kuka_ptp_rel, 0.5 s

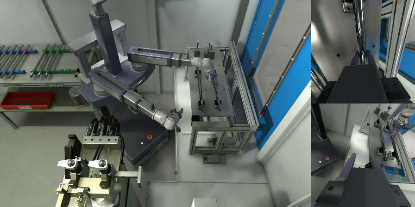R joints -8 95 104 53 -108 -128, 547 81 131, -41 71 -58, 66 67 34, 46. L joints 33 44 55 -5 -66 103, 542 507 51, 30 28 -91, 64 65 41, 22. Torso joints 660. Camera 1123 -561 1315, -48 38 -79, 68 73 -6

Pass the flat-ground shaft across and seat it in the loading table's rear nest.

L: PTP_REL {A1 0.18, A2 1.4, A3 1.4, A4 0.32, A5 -0.27, A6 -0.67}
L: GRIP(34.6)
